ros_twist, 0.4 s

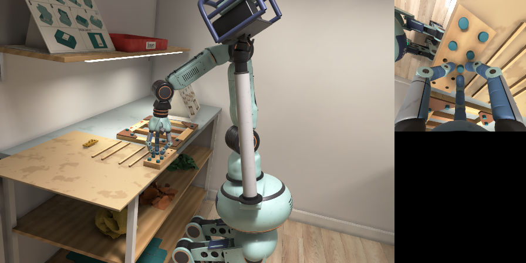R 294 168 47, 0 0 -100, 100 -3 0, 23, tips 0 -20 147, 17 10 147, -17 10 146. Base. Camera -142 1296 534, 23 -92 -31, -95 -27 12

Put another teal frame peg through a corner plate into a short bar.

twist: {linear: {x: 0.000, y: 0.000, z: -0.010}, angular: {x: 0.00, y: 0.00, z: 0.00}}
gripper: {position: 0.021}
thumb: {thumb_x: 0.000, thumb_y: 0.006, thumb_z: 0.000}
index: {index_x: -0.005, index_y: -0.003, index_z: 0.000}
middle: {middle_x: 0.006, middle_y: -0.002, middle_z: 0.000}
cmd_vel: {linear: {x: 0.000, y: 0.000}, angular: {z: 0.000}}
